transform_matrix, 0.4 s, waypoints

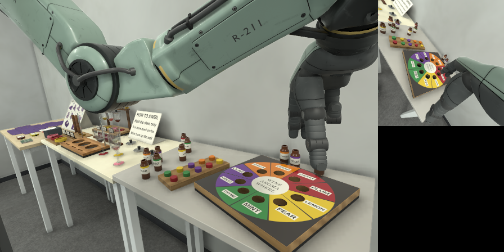R 128 -582 257, 0 0 -100, 100 0 0, 115, tips 19 -13 147, 30 125 149, 8 126 150, -13 48 82. Base. Camera -243 -503 384, 92 31 -24, 30 -95 -8
matrix: 0.000 1.000 0.000 0.128 1.000 0.000 0.000 -0.582 0.000 0.000 -1.000 0.257; gripper: 0.115; thumb: 0.019 -0.013 0.147; index: 0.030 0.125 0.149; middle: 0.008 0.126 0.150; ring: -0.013 0.048 0.082
base: 0.000 0.000 0.000

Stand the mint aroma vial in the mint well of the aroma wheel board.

matrix: 0.000 1.000 0.000 0.134 1.000 0.000 0.000 -0.574 0.000 0.000 -1.000 0.255; gripper: 0.106; thumb: 0.019 -0.006 0.148; index: 0.030 0.115 0.150; middle: 0.008 0.119 0.150; ring: -0.013 0.048 0.081
